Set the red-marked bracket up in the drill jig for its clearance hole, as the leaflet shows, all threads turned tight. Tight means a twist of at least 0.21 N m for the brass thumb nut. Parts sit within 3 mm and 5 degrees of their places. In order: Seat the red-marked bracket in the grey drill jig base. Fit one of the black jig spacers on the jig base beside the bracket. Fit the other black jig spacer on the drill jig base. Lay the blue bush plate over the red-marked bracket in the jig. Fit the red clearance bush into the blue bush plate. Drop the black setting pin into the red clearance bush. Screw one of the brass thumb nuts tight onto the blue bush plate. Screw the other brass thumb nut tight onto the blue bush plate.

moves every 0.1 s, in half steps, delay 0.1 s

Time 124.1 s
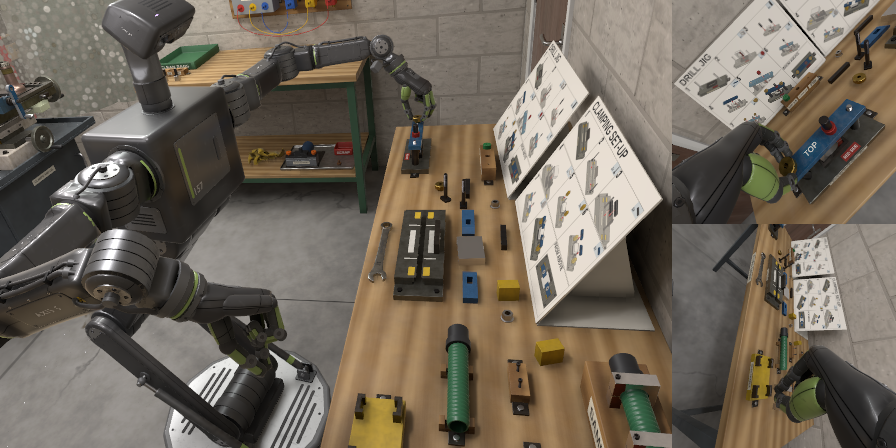C533 R459627369526592469568505573000t514537623i519548625m506544568r490541560l478540555e364606380 L539651620499600499412500548022t516471624i524435625m506434625r491459557l478459552e445606635

L499498497499554497500t500502500i500497500m500497500
L499498497500478500500
L497500501502426501500i500499500m500499500
L496498500500412500500e442508525
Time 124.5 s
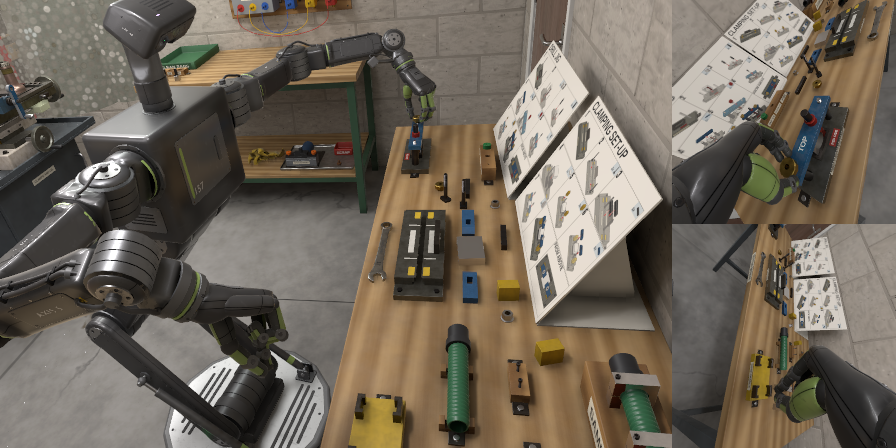C533 R459627369526592470568505573000t514537623i519548625m506544568r490541560l478540555e364606380 L540651620499600500430500571028t516475625i524432625m506432625r491460558l478460553e451606633

Re502500501 L497496498500414500500
Re500494500 L499496497500416500500e473508509
L501498498501416498500
L500500500501414498500
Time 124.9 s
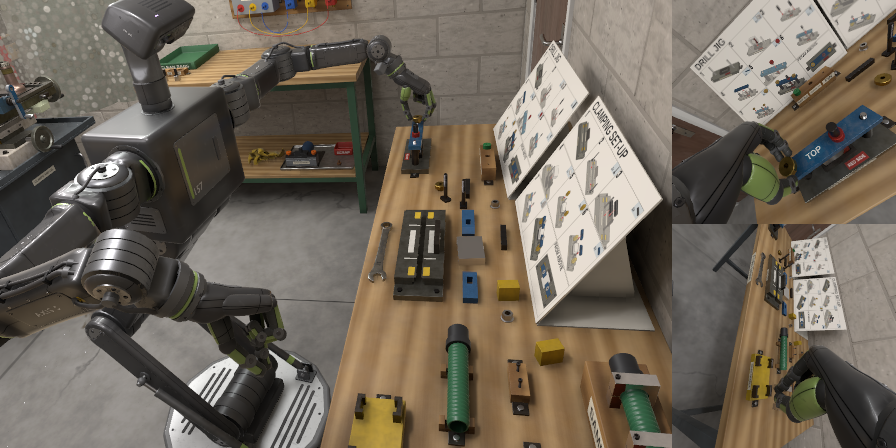C533 R459627369526592470568505573000t514537623i519548625m506544568r490541560l478540555e364605380 L539651620499600499401499516027t516474624i524432625m506432625r491460558l478460553e441607637

L499498502500410500500
Ri500502500 L500498500500404500500t499497500i500502500m500499500r499500507l501501507
L500498500500398500500t500494499i499502500m500502500
Ri500502500 L500498500502398501500t501485496i499506499m500506498r500499503l500500503
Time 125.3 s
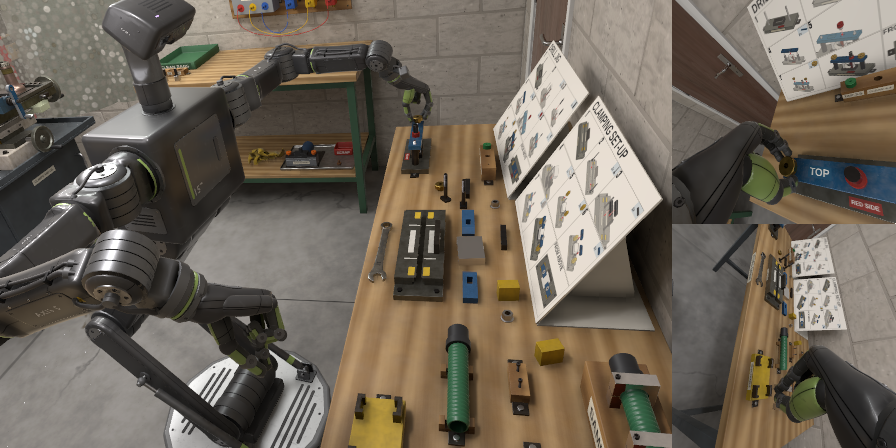C533 R459627369526592470568505573000t514537623i519548625m506544568r490541560l478540555e364605380 L539651620500600499413500451027t515474624i524432625m506432625r490460560l479461554e445607635

L500498500502462501500t502479493i498510497m500511496r500500497l500500498
L500500500500550500500t503479493r500500497l501500497
L498498503497594501500t504479493i499510497m500510497r500500497l501499498
L498498503499600502500r500500497l501499498
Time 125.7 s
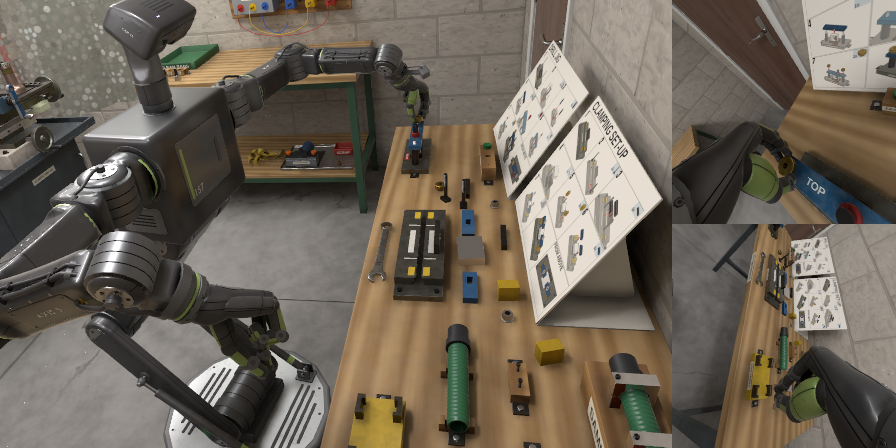C533 R459627369526592470568505573000t514537623i519548625m506544568r490541560l478540555e364605380 L539651620500600499427500432022t514471624i523435625m506434624r490460562l479461556e449606634

L499498502500596500500l500500498
L500498500498590499500t501479493r500499497l500500498
L501498498498586499500
L501498498498586499500r500499498l500499498
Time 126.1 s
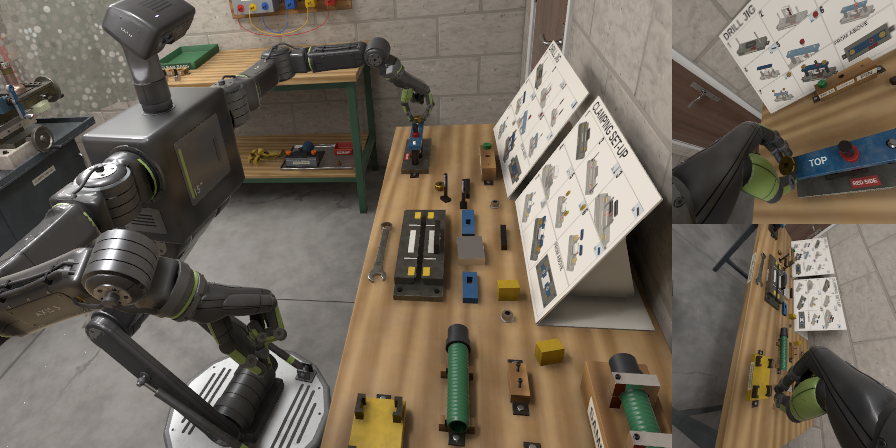C533 R459627369526592470568505573000t514537623i519548625m506544568r490541560l478540555e364605380 L539651620499600499400499496021t516471624i524434625m506434625r490460559l479460554e441607637

L501498498498584499500
L501498498498586499500t501488497i499506499m500505499
L499498497500590500500t500499500i500501500m500501500r500500501l500501501
Re500502500 L500498496500586500500t500502500i500498500m500498500e569486465
